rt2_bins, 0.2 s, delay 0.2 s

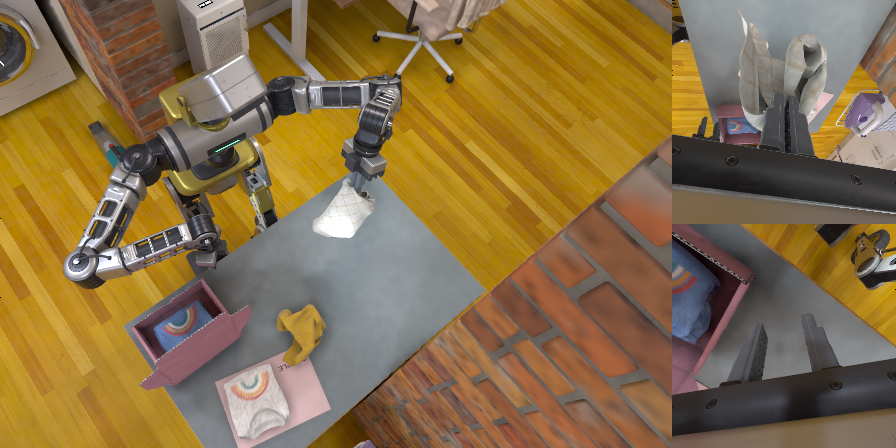R 307 -179 137, 0 0 -100, -80 60 0, 36. L 434 193 392, 22 -26 -94, 98 3 22, 2. Base. Camera 874 -293 1546, -30 30 -90, 57 82 8

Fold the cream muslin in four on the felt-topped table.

0 139 145 127 142 115 124 171 132 126 127 128 128 151 255 128 128 128
